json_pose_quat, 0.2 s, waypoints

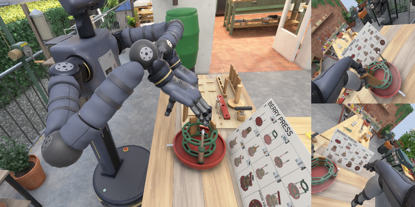R 538 -291 386, 0 0 -100, 100 0 0, 96, tips 15 -12 123, 21 106 124, 4 106 125, -13 107 122, -28 104 102. L 510 -93 309, 0 0 -100, -98 21 0, 5, tips 16 -35 124, 24 -55 126, 7 -56 125, -11 -43 56, -22 -42 51. Base. Camera 598 -703 745, -28 75 -59, 95 28 -10
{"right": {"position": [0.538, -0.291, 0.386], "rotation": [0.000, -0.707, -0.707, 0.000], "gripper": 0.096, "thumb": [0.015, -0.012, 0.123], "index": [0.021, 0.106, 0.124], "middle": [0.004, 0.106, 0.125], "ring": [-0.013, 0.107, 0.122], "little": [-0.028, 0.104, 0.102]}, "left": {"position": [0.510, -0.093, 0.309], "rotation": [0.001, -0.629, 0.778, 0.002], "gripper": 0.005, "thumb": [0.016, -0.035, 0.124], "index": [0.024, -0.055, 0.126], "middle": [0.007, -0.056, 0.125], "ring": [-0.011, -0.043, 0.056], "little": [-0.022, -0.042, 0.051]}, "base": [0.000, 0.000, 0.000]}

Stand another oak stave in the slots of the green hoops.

{"right": {"position": [0.538, -0.289, 0.387]}, "left": {"position": [0.511, -0.095, 0.281], "rotation": [-0.002, -0.640, 0.768, -0.002], "gripper": 0.000, "thumb": [0.018, -0.052, 0.118], "index": [0.022, -0.046, 0.123], "middle": [0.006, -0.049, 0.121], "ring": [-0.010, -0.042, 0.056], "little": [-0.021, -0.041, 0.052]}, "base": [0.000, 0.000, -0.001]}
